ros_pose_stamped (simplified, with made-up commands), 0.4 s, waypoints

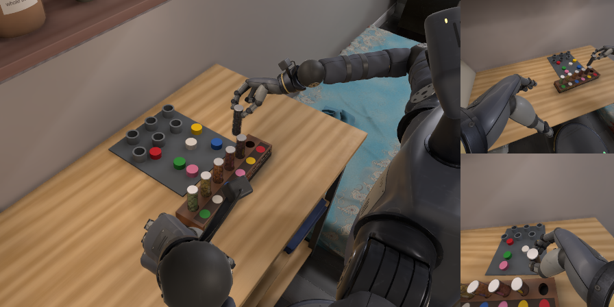R 538 -255 164, 27 65 -71, 93 -37 1, 23, tips 15 28 124, 23 66 126, 6 65 125, -10 42 57, -22 41 52. L 334 285 363, -12 -50 -86, -99 10 8, 96, tips 15 12 123, 21 -106 124, 4 -106 125, -13 -107 122, -28 -104 102. Base. Camera 144 569 907, 32 -63 -71, -87 -50 5
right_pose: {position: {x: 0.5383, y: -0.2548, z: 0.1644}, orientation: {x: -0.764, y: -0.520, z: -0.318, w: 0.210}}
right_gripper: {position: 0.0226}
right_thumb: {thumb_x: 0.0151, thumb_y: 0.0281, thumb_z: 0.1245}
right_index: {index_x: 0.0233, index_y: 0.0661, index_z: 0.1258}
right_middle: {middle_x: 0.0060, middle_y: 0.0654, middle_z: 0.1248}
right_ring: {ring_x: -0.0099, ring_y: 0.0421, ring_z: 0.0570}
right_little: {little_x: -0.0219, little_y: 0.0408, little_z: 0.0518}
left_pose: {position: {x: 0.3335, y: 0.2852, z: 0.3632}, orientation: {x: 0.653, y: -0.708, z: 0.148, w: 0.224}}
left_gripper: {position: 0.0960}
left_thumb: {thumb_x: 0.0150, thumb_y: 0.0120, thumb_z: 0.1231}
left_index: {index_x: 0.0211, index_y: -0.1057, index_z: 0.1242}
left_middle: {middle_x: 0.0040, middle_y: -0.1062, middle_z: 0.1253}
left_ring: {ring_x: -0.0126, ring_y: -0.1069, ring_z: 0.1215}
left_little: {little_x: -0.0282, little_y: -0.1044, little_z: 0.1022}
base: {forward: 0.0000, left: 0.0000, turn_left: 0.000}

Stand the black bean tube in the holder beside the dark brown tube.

right_pose: {position: {x: 0.4930, y: -0.2599, z: 0.1516}, orientation: {x: -0.753, y: -0.535, z: -0.312, w: 0.221}}
right_gripper: {position: 0.0079}
right_thumb: {thumb_x: 0.0164, thumb_y: 0.0351, thumb_z: 0.1231}
right_index: {index_x: 0.0227, index_y: 0.0612, index_z: 0.1247}
right_middle: {middle_x: 0.0059, middle_y: 0.0632, middle_z: 0.1240}
right_ring: {ring_x: -0.0100, ring_y: 0.0413, ring_z: 0.0575}
right_little: {little_x: -0.0216, little_y: 0.0408, little_z: 0.0517}
left_pose: {position: {x: 0.3336, y: 0.2856, z: 0.3630}, orientation: {x: 0.653, y: -0.708, z: 0.148, w: 0.224}}
